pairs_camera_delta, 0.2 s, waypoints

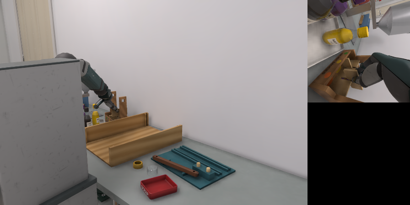R -230 46 1582, 54 68 49, -43 -28 86, 1, tips 16 36 125, 24 51 126, 6 53 124. Base. Camera 555, 0 -97 -26

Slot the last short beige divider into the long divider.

position x=+0 y=+6 z=+1 rotation rx=+0.0 ry=+0.1 rz=+0.0 grip=-1 thumb thumb_x=+5 thumb_y=+20 thumb_z=-7 index index_x=-1 index_y=-5 index_z=-2 middle middle_x=-1 middle_y=-7 middle_z=-4 | base forward=+0 left=+0 turn_left=+0.0
